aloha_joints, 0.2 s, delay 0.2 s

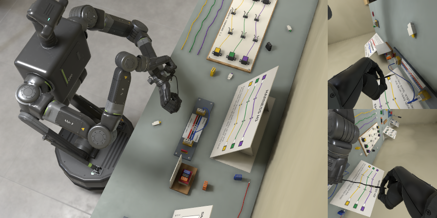R joints 80 6 -53 104 39 -87 -21, 511 81 371, 75 -13 -64, 17 99 0, 0, tips 17 38 106, 19 51 108, 7 44 68, -10 41 61, -21 40 55. L joints 33 34 -43 111 34 -39 -60, 544 80 131, 90 0 -44, 1 100 0, 0, tips 18 -39 106, 20 -49 107, 7 -44 71, -10 -40 64, -21 -39 58. Torso joints 304. Base. Camera 862 -722 1724, -21 43 -88, 92 39 -4
[0.571, 0.601, -0.746, 1.942, 0.587, -0.685, -1.040, 0.00, 0.018, -0.039, 0.106, 0.020, -0.049, 0.107, 0.007, -0.044, 0.071, -0.010, -0.040, 0.064, -0.021, -0.039, 0.058, 1.391, 0.105, -0.922, 1.808, 0.679, -1.513, -0.371, 0.00, 0.017, 0.038, 0.106, 0.019, 0.051, 0.108, 0.007, 0.044, 0.068, -0.010, 0.041, 0.061, -0.021, 0.040, 0.055, 0.304, 0.000, 0.000, 0.000]

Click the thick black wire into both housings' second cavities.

[0.571, 0.601, -0.746, 1.941, 0.587, -0.684, -1.040, 0.00, 0.020, -0.056, 0.094, 0.024, -0.033, 0.095, 0.007, -0.044, 0.066, -0.010, -0.040, 0.059, -0.020, -0.039, 0.055, 1.391, 0.105, -0.922, 1.809, 0.679, -1.513, -0.371, 0.00, 0.018, 0.043, 0.104, 0.020, 0.046, 0.105, 0.007, 0.044, 0.068, -0.010, 0.041, 0.061, -0.021, 0.040, 0.055, 0.304, 0.000, 0.000, 0.000]
